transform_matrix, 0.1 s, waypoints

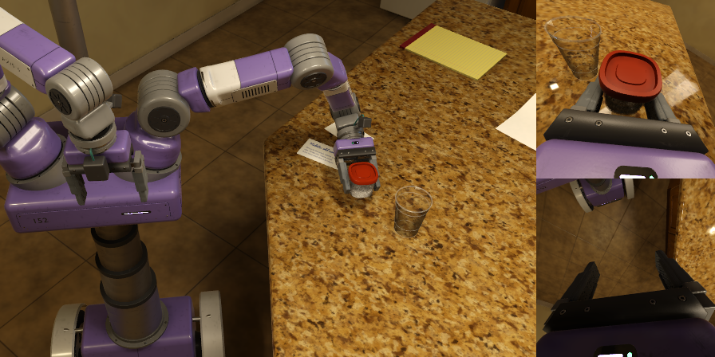R 356 94 384, -4 4 -100, 8 100 4, 94. L 84 630 76, 93 2 -38, 3 -100 0, 64. Camera 1093 257 1111, -71 10 -70, 12 99 2
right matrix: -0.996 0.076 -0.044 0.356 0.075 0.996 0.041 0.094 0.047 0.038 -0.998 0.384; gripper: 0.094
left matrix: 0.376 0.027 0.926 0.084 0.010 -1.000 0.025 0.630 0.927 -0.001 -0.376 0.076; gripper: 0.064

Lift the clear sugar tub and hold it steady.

right matrix: -0.926 0.332 -0.178 0.350 0.293 0.932 0.214 0.189 0.237 0.145 -0.960 0.364
left matrix: 0.360 -0.239 0.902 0.136 -0.087 -0.971 -0.222 0.579 0.929 0.002 -0.370 0.143; gripper: 0.054
